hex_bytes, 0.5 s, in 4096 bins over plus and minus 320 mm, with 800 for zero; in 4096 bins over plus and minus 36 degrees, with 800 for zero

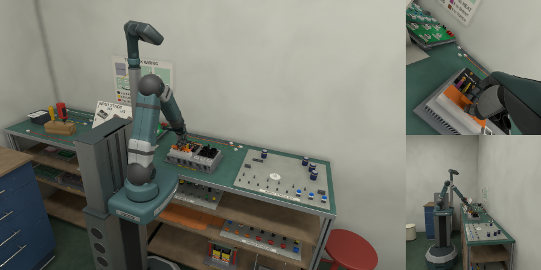R -98 757 1334, -6 100 0, 37 2 93, 7, tips 15 35 124, 24 57 125, 7 57 125. Base. Camera 867, 2 45 89, 100 -4 0

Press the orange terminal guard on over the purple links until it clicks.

7FA7FE8438178167FEFFF80D84A7C97F77CF7E87FE7DB7E9800800800
